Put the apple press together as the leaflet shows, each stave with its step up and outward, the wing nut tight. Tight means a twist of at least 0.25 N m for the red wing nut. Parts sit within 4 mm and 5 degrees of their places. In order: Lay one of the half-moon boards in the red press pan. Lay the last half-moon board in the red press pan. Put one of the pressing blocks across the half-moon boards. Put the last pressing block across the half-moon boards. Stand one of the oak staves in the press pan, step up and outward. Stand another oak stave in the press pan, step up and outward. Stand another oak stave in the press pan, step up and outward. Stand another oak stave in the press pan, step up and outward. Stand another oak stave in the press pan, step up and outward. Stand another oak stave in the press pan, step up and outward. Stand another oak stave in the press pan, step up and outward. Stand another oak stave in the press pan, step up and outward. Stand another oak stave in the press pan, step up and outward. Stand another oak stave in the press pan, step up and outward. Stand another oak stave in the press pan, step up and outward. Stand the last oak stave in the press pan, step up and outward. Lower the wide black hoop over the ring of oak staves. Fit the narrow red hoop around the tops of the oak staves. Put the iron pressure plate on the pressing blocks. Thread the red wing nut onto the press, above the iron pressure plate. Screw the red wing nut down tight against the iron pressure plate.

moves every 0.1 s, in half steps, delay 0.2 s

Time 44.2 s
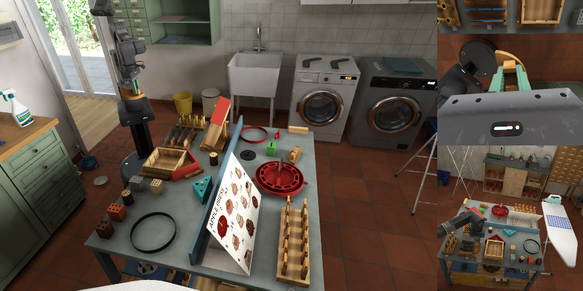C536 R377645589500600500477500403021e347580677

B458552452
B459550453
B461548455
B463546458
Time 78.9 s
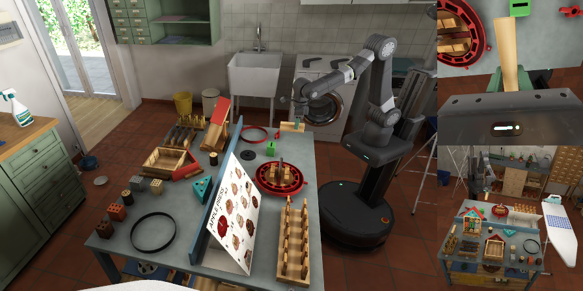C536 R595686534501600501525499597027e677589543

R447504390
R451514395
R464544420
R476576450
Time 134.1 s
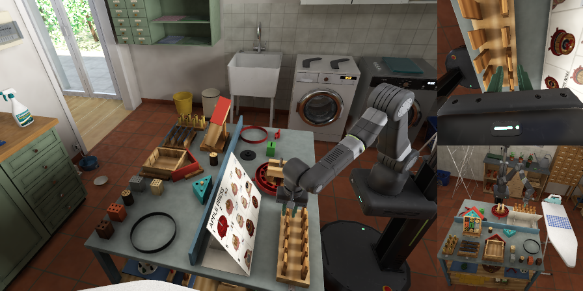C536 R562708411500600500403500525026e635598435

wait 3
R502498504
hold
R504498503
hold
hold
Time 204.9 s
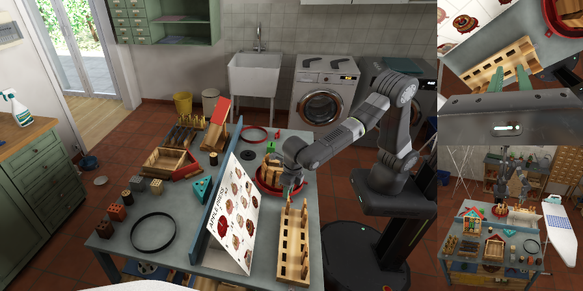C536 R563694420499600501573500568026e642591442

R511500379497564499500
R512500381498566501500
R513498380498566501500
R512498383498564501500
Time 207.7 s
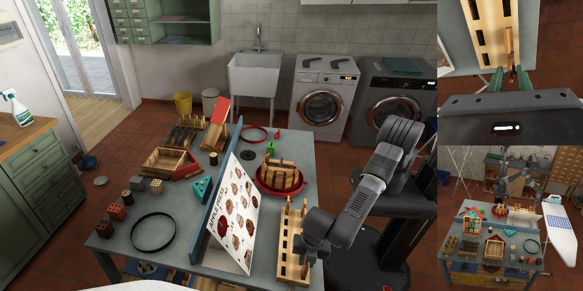C536 R568718367501600500597499474026e635612411

hold
hold
hold
R503494501
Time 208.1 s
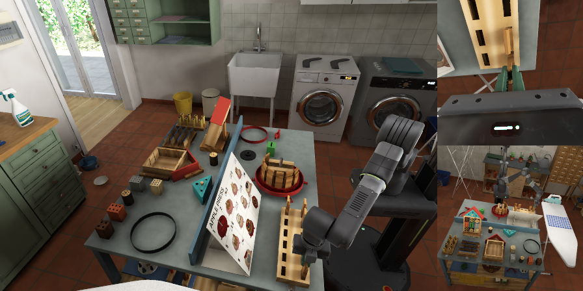C536 R568718367501600500597499474007e635612411

R503478501
R503456501
R501426502
R501402502
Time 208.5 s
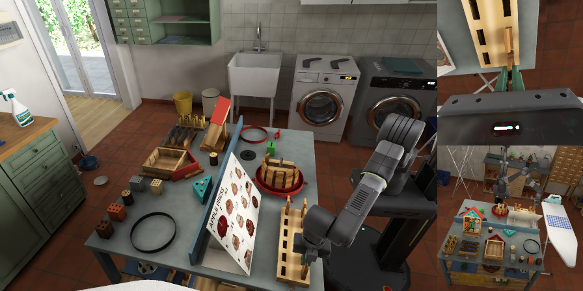C536 R568711367500600500597500474007e636610412

R504392503
R504390503
R501392502
R501394506502498499500
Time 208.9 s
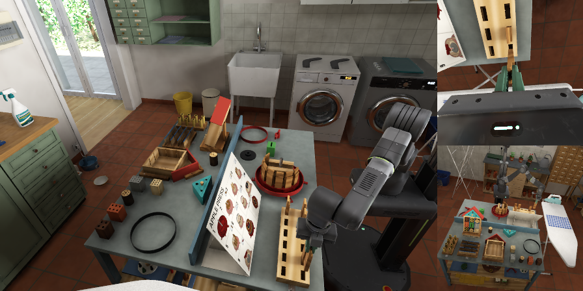C536 R568690367500600500597500474007e641603417

R501400526500488500500
R502416555500478500500
R501448589500466500500
R498480612500456500500
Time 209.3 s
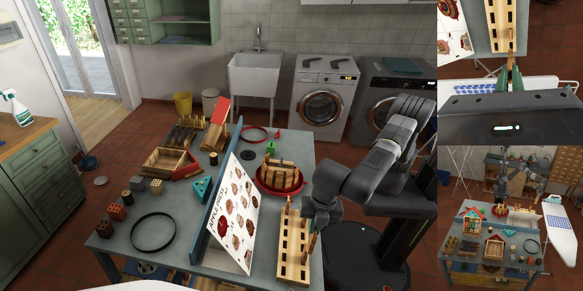C536 R568669373500600500599500483007e645597423

R498494621500452500500
R499498623500452500500
R501498622502450499500
R501498622503450501500
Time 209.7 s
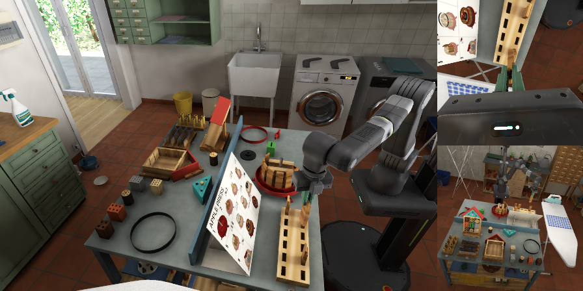C536 R567667398500600499598500519007e649589438

R500498620501452502500
R501498622500452500500
R499498623500450500500
R498498621502450499500
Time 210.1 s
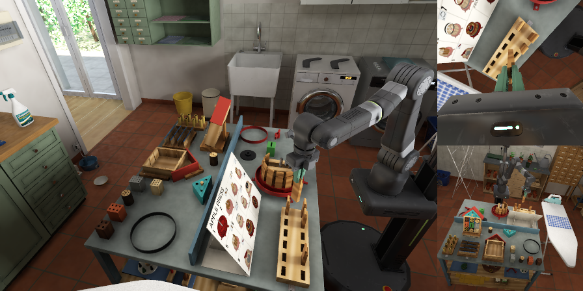C536 R567667428500600499581500558007e653584450

R498498621502450499500
R498498621501450502500
R500498620501450502500
R501498622502450499500
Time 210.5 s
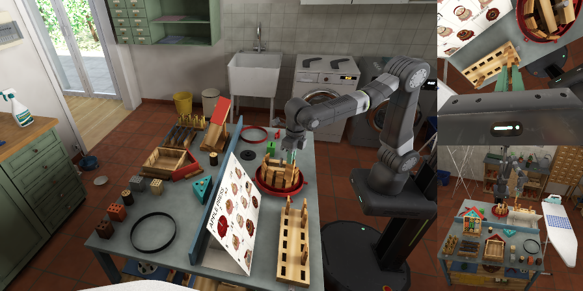C536 R566667452500600499557501582007e655582459

R498498621502452499500
R498498621501452502500
R498498621501450502500
R498498621502450499500
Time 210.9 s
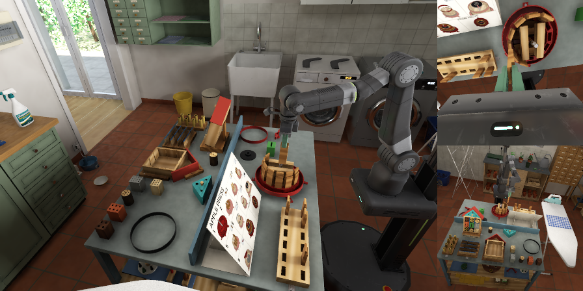C536 R566667479500600499523501597007e654582467

R499502618502450499500
R498510612503454501500
R501538589503464501500
R500566560500474500500
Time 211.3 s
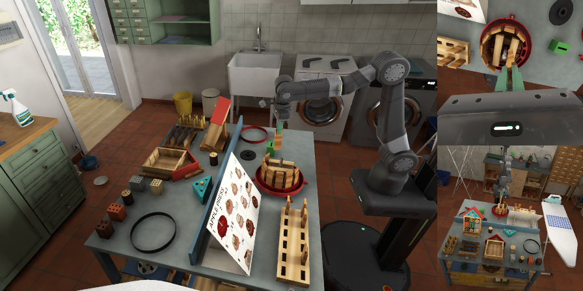C536 R565668505500600500486500599007e649584476

R501584530500486500500
R502590508
R503592496
R503588496
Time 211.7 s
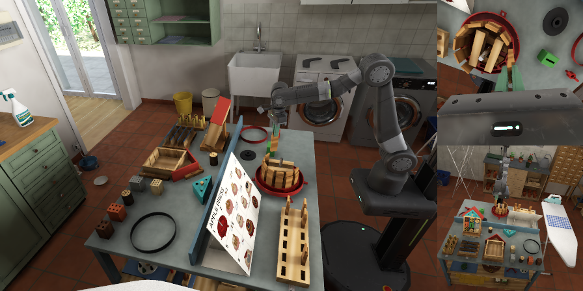C536 R565685514500600500473501596007e642588480

R502570499
R502548499
R502524499
hold
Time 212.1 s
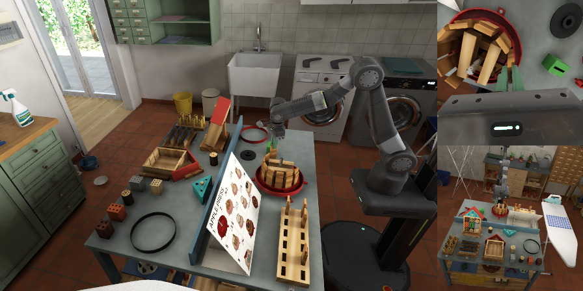C536 R565702514500600500474500596007e635592482

R502498499
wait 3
R501498497
hold
hold
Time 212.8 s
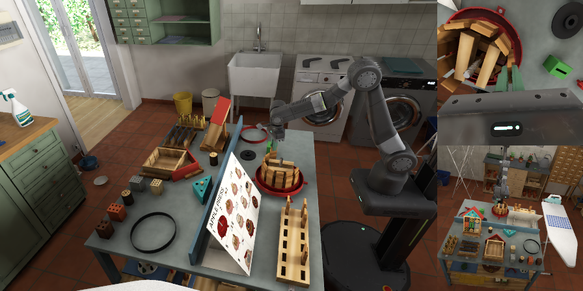C536 R565703514500600500474500596007e635592482

hold
R502500499
R502502499
R504504498
R504506500
R503508501
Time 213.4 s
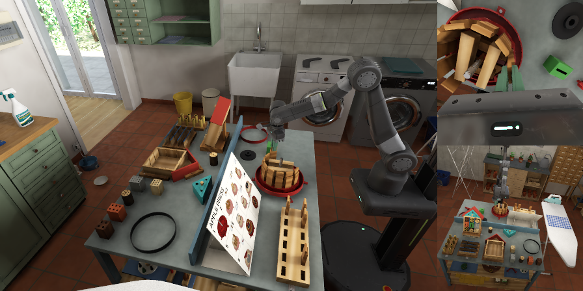C536 R565703514500600500474500596007e634593482

R502510499
R502510499
R502508499
R502510499
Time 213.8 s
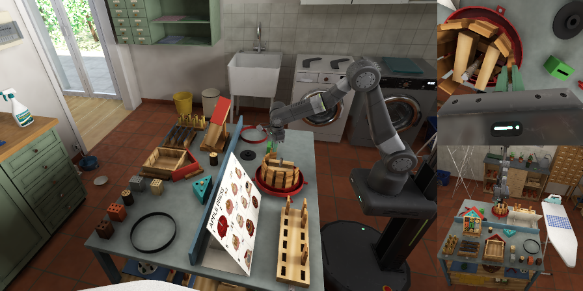C536 R565705514500600500474500596007e633593482

R502510499
R502508499
R502508499
R502508499
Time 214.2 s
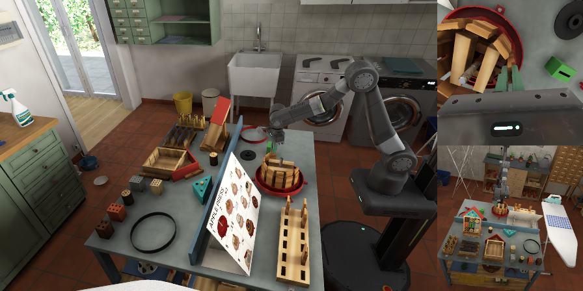C536 R565708514500600500474500596007e632594482

R502508499
R502506499
R502506499
hold
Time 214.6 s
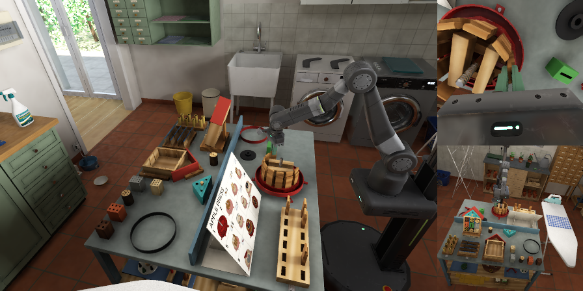C536 R565710514500600500474500596007e631595482

hold
hold
R502500499500500500511
hold
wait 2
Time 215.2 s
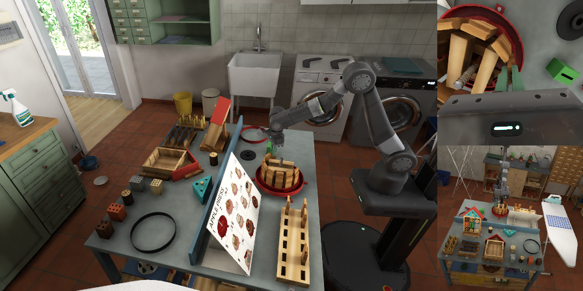C536 R565711514500600500474500596007e631595482

hold
R502498499
R502486499
R502466499501500502500
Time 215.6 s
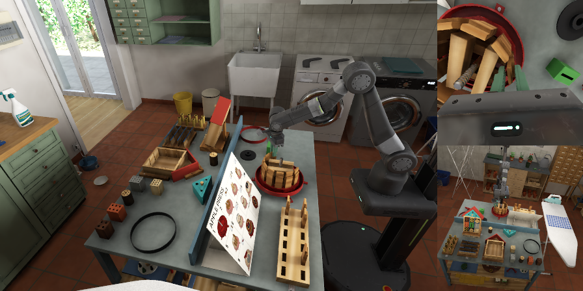C536 R565711514500600500474500596018e631595482

R503442492501506502500
R504420480500514500500
R504430454500534500508
R507462417500566500500
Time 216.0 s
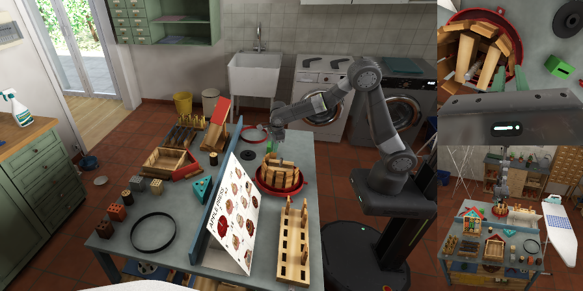C536 R565697511500600500482500598018e637591480

R506488388500588500500
R505498378500596500500
R507500377498598501500
R509498376498600501500
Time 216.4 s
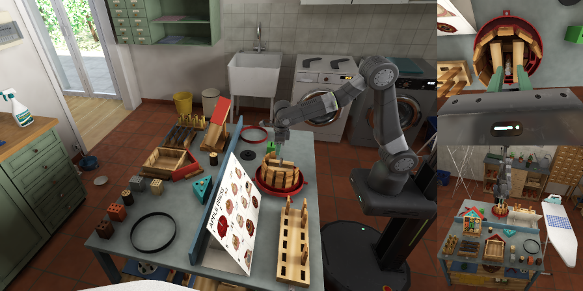C536 R566694489500600501539499592026e643587470

R509498376498600501500
R507500377498600501500
R508500378498598501500
R509500380498596501500
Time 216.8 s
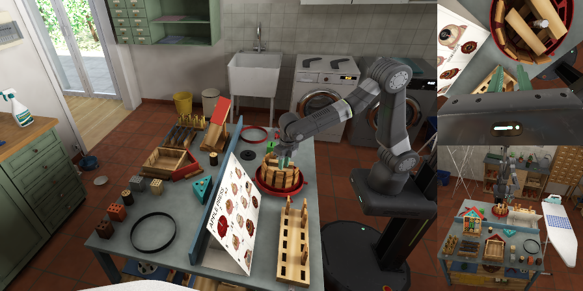C536 R567694462500600501592500540026e646586460

R507518399498582501500
R504550429498558501500
R501566462498534501500
R502558486
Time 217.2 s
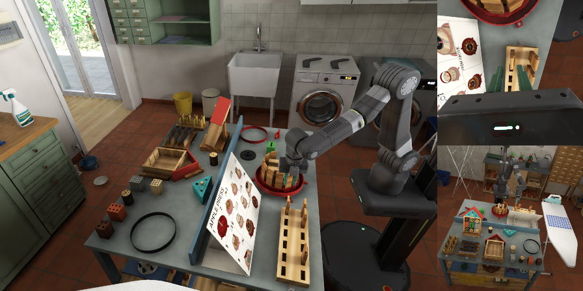C536 R569700440500600501598501480026e644588450

R504538498
R504516503
hold
hold
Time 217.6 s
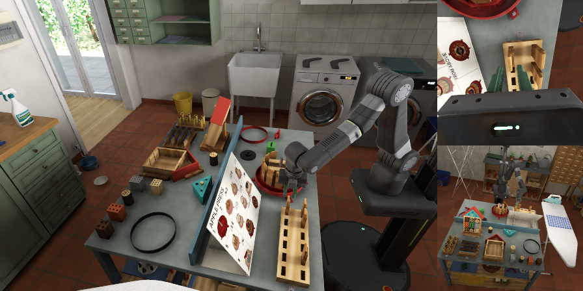C536 R568709438499600501597501475026e640591448

hold
hold
hold
R502498504
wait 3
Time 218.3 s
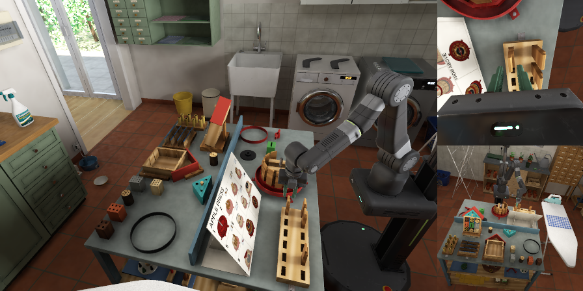C536 R568709438499600500597501475026e640591448

R504516503499502498500
R504534505
R502538504
R504530503
R504518503
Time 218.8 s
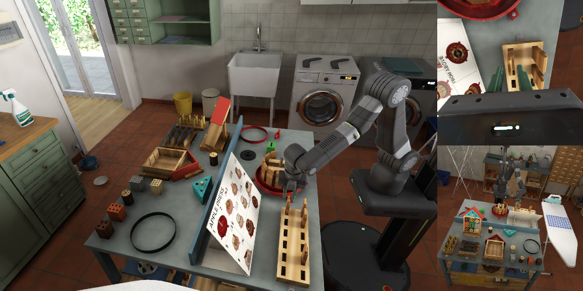C536 R569714439500600500597500474026e636593447

R503506501500500500474
hold
hold
hold
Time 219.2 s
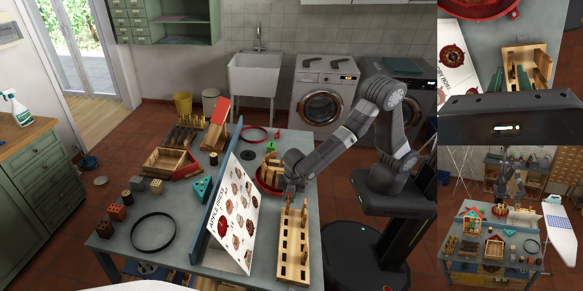C536 R569717439501600500597500474023e635594447

R503500501
hold
R503496501
R503480501
R501458502
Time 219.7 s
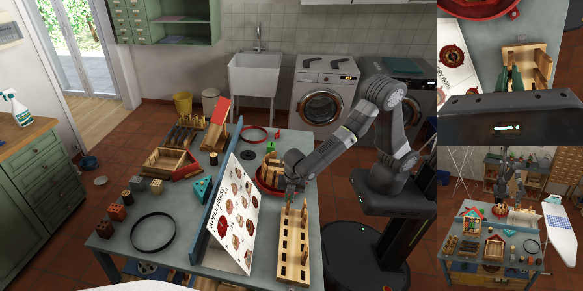C536 R569717439501600500597500474007e635594447

R501428502
R503406501
R503396501
R501394502
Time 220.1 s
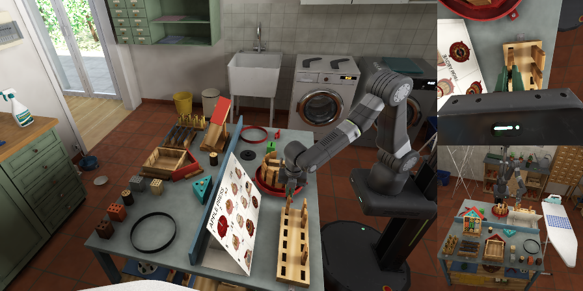C536 R569700439500600500597500474007e643589450

R501394502
R503396505500498500500
R504402522500488500500
R506412546500474500500
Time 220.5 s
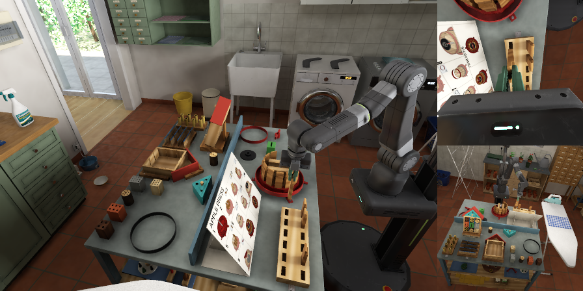C536 R569679439500600500597500475007e652584454

R509444578500454500500
R513478605500438500500
R514494616500432500500
R514498617500430500500
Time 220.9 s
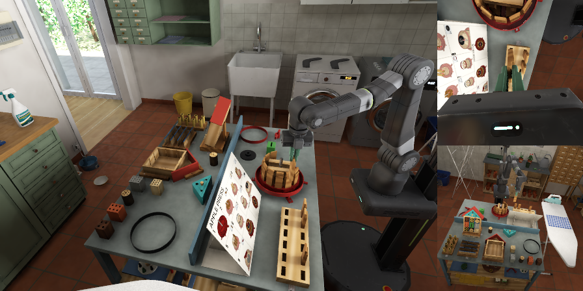C536 R570667455500600500600500508007e659581460

R513500618500430500500
R513500618502430499500
R513500618503428501500
R514502617503428501500
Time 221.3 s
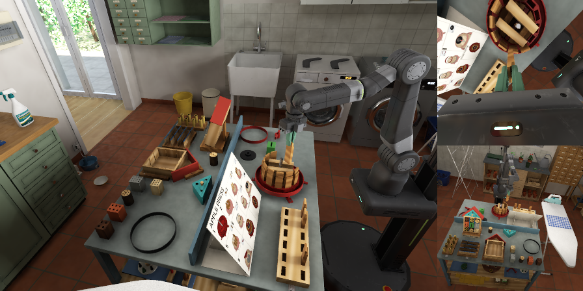C536 R573666481500600499581500558007e660580468

R514504616502430499500
R513512609502434499500
R510542584500450500500
R506572553501468502500
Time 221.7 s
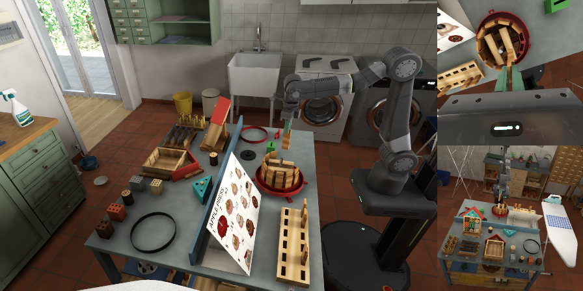C536 R576668507500600499540500591007e658581475

R503588525503484501500
R503590505
R503590496
R503588496500500500500
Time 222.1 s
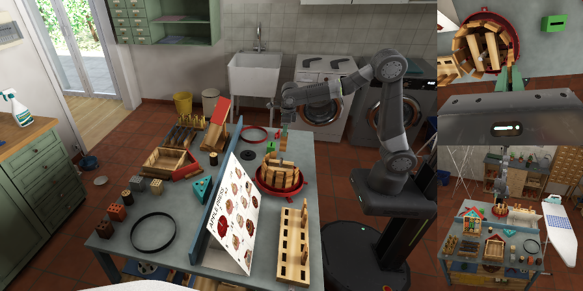C536 R576686514500600500526500597007e650584479

R502570499
R502546499
R504522498
hold
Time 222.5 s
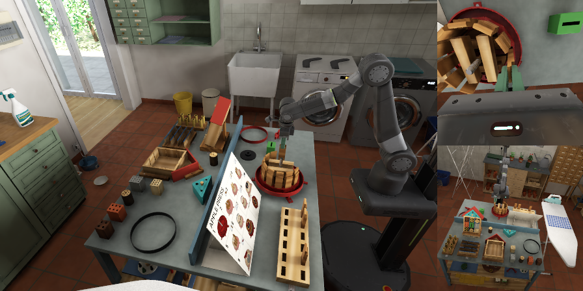C536 R576702514501600500526500597007e643588481

hold
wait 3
R501498497
hold
hold
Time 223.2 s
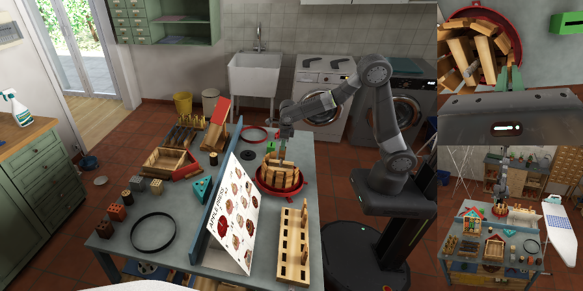C536 R576703514500600500526500597007e642588481

hold
R502500499
R503502501
R503504501
R501506502501498502500
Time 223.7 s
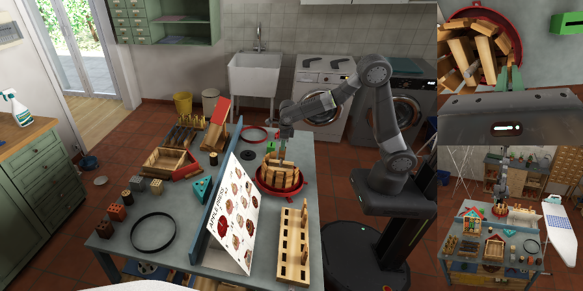C536 R576703514500600500526500597007e642588481

R500508500
R502508499
R502508499
R502508499
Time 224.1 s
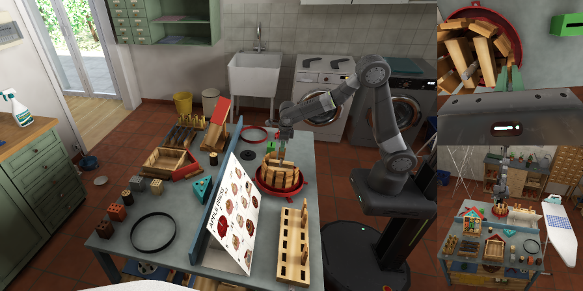C536 R576705514500600500525500597007e641589481

R502508499
R502508499
R502508499
R502510499
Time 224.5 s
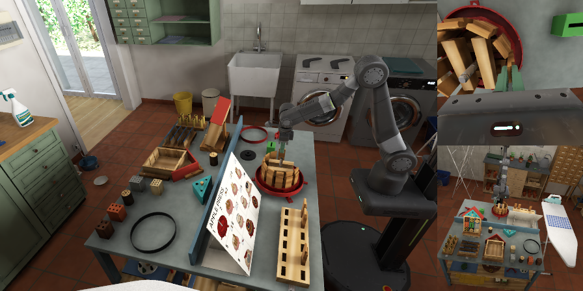C536 R576707514500600500525500597007e640589482

R502510499
R502508499
R504506498
R502506499
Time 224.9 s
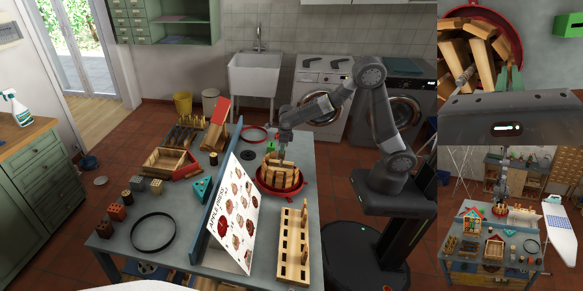C536 R576710514500600500525500597007e638590482

hold
R502502499
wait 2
R502498499
hold
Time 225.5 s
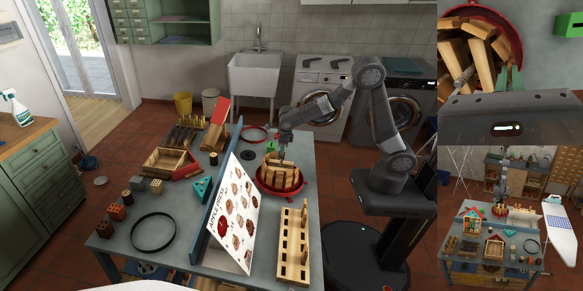C536 R576710514500600500525500597007e638590482

hold
hold
R502498499500500500511
hold
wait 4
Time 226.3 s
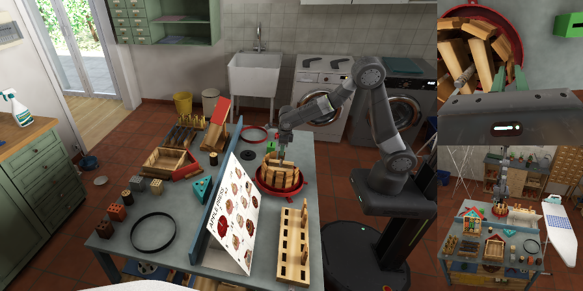C536 R576710514500600500525500597018e638590482

R502492499
R502474499
R502450495500498500500
R502426481500494500500
R501426455500486500508
